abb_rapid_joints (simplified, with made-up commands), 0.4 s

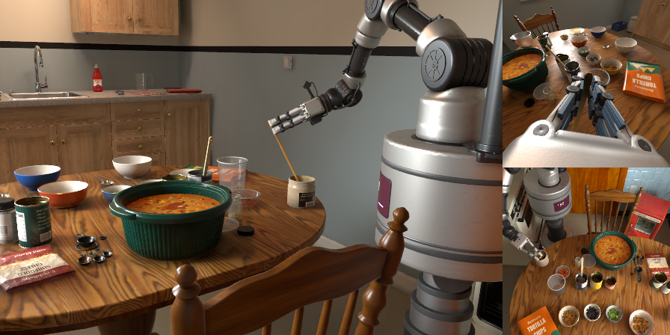R joints 66 58 91 84 63 53, 468 -414 251, 87 23 -44, 11 -95 -29, 15. Torso joints 152. Camera 292 1090 483, 16 -96 -24, -98 -17 2
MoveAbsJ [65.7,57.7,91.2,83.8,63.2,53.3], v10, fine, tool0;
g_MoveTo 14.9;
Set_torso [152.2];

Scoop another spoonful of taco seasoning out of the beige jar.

MoveAbsJ [63.0,60.2,83.3,70.0,71.0,54.1], v150, fine, tool0;
g_MoveTo 0.0;
